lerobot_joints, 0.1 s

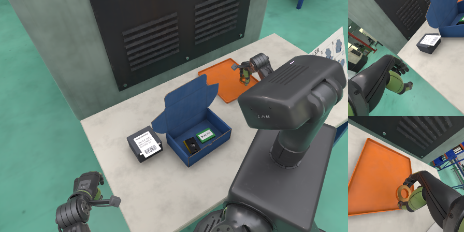R joints -11 35 46 102 19 -81 21, 301 -645 69, -3 -4 -100, 58 -82 1, 49, tips 15 13 124, 24 76 126, 6 77 126, -10 40 61, -21 39 55. L joints 51 61 -48 106 86 -55 -16, 498 218 183, 12 -13 -98, -63 75 -18, 32, tips 15 -23 124, 21 -70 125, 4 -70 125, -12 -71 122, -27 -73 109. Torso joints 443. Base. Camera 58 364 989, 37 -52 -77, -85 -52 -6
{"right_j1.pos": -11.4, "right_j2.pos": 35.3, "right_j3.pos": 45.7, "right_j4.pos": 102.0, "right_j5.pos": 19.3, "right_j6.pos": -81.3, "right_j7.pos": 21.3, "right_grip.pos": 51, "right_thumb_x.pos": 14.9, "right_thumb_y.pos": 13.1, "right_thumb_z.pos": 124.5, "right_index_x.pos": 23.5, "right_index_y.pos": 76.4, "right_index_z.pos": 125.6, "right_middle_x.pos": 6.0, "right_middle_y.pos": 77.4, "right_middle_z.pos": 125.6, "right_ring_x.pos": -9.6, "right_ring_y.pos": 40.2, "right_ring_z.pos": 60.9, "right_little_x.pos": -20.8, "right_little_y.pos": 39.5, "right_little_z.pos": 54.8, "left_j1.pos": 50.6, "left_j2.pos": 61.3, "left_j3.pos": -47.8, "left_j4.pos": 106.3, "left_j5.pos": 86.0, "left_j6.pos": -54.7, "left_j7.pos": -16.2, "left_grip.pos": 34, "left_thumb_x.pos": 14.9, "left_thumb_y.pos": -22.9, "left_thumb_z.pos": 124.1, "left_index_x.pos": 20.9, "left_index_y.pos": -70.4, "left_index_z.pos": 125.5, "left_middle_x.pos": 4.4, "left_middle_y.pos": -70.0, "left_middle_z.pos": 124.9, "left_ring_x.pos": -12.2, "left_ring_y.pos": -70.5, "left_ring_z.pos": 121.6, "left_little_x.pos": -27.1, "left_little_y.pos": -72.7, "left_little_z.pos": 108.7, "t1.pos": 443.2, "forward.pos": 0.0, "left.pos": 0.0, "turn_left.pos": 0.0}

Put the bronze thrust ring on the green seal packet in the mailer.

{"right_j1.pos": -11.8, "right_j2.pos": 33.0, "right_j3.pos": 43.2, "right_j4.pos": 110.7, "right_j5.pos": 18.7, "right_j6.pos": -86.6, "right_j7.pos": 23.4, "right_grip.pos": 36, "right_thumb_x.pos": 16.0, "right_thumb_y.pos": 32.7, "right_thumb_z.pos": 121.4, "right_index_x.pos": 22.6, "right_index_y.pos": 67.3, "right_index_z.pos": 123.9, "right_middle_x.pos": 5.9, "right_middle_y.pos": 66.6, "right_middle_z.pos": 123.2, "right_ring_x.pos": -9.7, "right_ring_y.pos": 40.7, "right_ring_z.pos": 58.1, "right_little_x.pos": -20.6, "right_little_y.pos": 39.3, "right_little_z.pos": 53.8, "left_j1.pos": 50.5, "left_j2.pos": 61.4, "left_j3.pos": -47.7, "left_j4.pos": 106.4, "left_j5.pos": 86.1, "left_j6.pos": -54.6, "left_j7.pos": -16.2, "left_grip.pos": 34, "left_thumb_x.pos": 14.9, "left_thumb_y.pos": -22.8, "left_thumb_z.pos": 123.9, "left_index_x.pos": 20.8, "left_index_y.pos": -70.3, "left_index_z.pos": 125.5, "left_middle_x.pos": 4.4, "left_middle_y.pos": -70.0, "left_middle_z.pos": 124.9, "left_ring_x.pos": -12.1, "left_ring_y.pos": -70.0, "left_ring_z.pos": 121.5, "left_little_x.pos": -27.1, "left_little_y.pos": -72.7, "left_little_z.pos": 108.7, "t1.pos": 443.3, "forward.pos": 0.0, "left.pos": 0.0, "turn_left.pos": 0.0}
